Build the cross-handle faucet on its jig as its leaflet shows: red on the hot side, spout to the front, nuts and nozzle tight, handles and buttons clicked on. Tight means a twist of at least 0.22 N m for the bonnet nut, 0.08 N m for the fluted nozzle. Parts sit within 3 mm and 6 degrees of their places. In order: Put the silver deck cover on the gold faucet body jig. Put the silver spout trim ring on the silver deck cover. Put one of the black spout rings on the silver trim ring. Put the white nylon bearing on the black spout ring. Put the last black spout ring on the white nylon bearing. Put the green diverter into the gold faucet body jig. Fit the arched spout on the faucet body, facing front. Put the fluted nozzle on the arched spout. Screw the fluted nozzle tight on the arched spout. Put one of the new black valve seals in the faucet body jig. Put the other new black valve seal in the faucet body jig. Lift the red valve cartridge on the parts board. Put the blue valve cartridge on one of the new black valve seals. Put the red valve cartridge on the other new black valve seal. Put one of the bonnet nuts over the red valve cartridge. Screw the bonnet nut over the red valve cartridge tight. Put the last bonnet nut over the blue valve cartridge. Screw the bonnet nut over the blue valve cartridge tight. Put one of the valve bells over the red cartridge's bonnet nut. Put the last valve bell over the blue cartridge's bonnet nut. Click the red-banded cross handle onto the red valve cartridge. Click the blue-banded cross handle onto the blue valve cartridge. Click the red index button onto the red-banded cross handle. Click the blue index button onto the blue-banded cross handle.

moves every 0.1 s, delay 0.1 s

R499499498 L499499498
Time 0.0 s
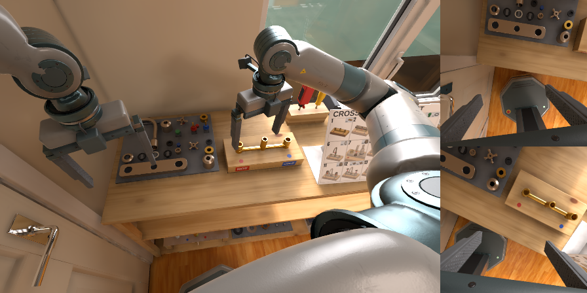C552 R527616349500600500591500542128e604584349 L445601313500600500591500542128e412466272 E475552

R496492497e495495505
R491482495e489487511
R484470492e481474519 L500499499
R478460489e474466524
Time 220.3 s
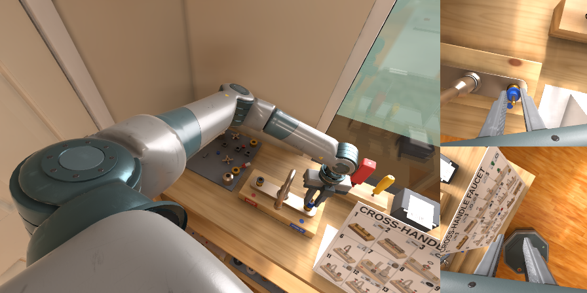C548 R622603250500600500478500402040e647536168 L585677339500600500597500477026e508586369 E547548

hold
L498490500500500500511
L498481500
L499468500
L499462502
L497466514500505500500
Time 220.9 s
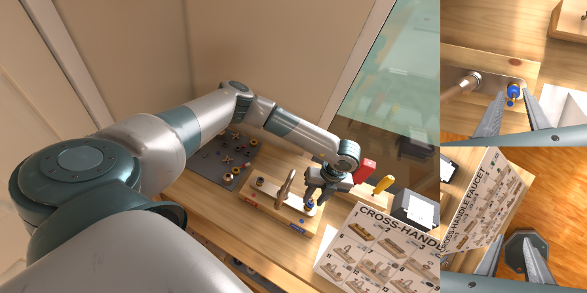C548 R622603250500600500478500402040e647536168 L585673339500600500597500477037e508583370 E547548

L496476529500511500500
L493485545500517500500
L490489554500521500500
L480492556500524500500
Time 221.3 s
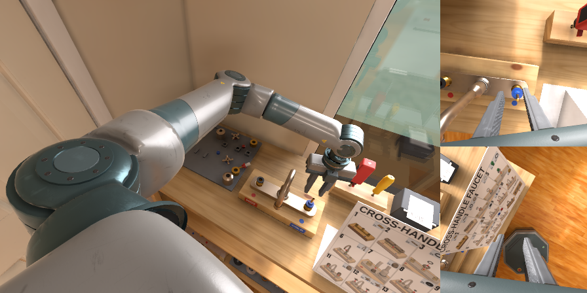C548 R622603250500600501478501402040e647536168 L584663345500600500595500468037e505577374 E547548

L470495553500525500500
L458497548500525500500
L450500544501525500500
L445503540501524498500
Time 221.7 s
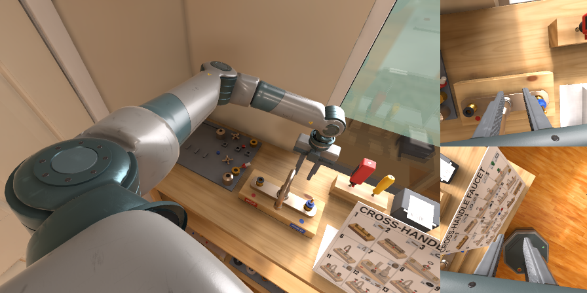C548 R622603250500600500478500402040e647536168 L577662362500600500583500445037e495573378 E547548

L444507538503524496500
L444511536504522493500
L446515534506521490500
L448518532507520488500
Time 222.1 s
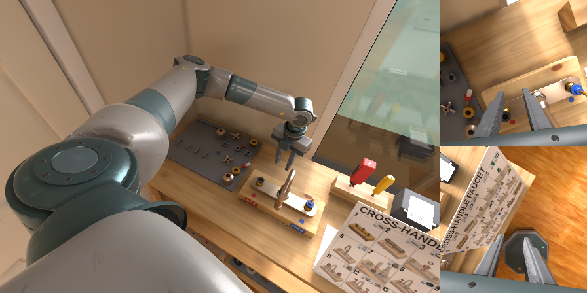C548 R622603250500600501478501402040e647536168 L561664375504600502566499425037e476572383 E547548

L449520530508519487500
L450521528508519486500e429500495
L450521528508518485500e431498492
L451522528508518485500
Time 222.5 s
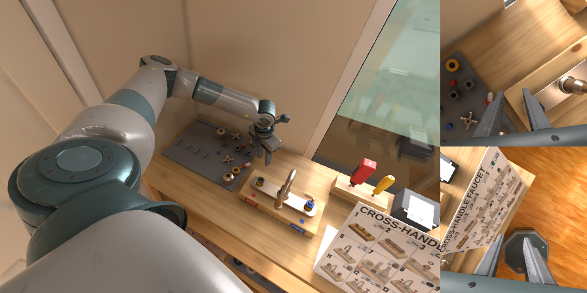C548 R622603250500600500478501402040e647536168 L547669384516598507551497414037e453572383 E547548

L452523527508517486500
L460527522507515488500
L470532516505511491500
L482534509503507494500
